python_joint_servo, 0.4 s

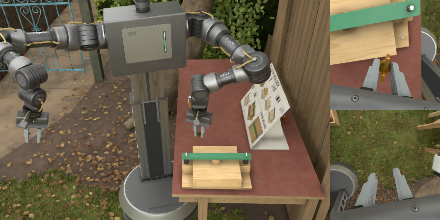R joints 125 62 -134 117 -84 -2 -42, 418 -515 1134, 1 -27 -96, 2 -96 27, 31. L joints 82 24 -115 128 -72 -22 155, 349 182 961, 0 0 -100, -59 -81 0, 21. Torso joints 894. Base. Camera 1477 -125 1968, -80 11 -59, 17 98 -5
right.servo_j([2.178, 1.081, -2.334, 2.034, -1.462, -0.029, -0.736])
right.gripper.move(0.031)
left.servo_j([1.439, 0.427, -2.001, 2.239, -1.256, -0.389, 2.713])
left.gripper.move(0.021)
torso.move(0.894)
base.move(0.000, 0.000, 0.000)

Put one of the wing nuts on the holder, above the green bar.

left.servo_j([1.465, 0.320, -1.930, 2.063, -1.262, -0.276, 2.844])
left.gripper.move(0.000)
